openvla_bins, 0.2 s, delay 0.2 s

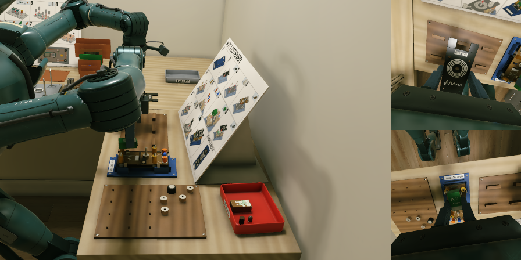R -165 24 1028, -7 88 46, -19 -47 86, 25. L -179 -104 1202, -7 88 46, 9 47 -88, 57. Base. Camera 584, 7 -89 -46

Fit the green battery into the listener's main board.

128 128 128 127 129 129 0 128 128 128 128 128 128 119 128 128 128
